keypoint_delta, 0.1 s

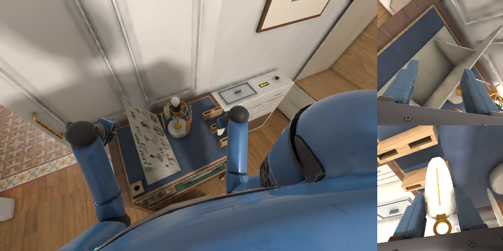R 179 679 440, -5 92 39, -96 6 -27, 43. L -321 558 329, -13 84 53, 43 -44 79, 64. Base. Camera 1757, 0 84 54, 100 0 0

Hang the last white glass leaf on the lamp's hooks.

R445498491484502496506496507 L501500501 B500500500
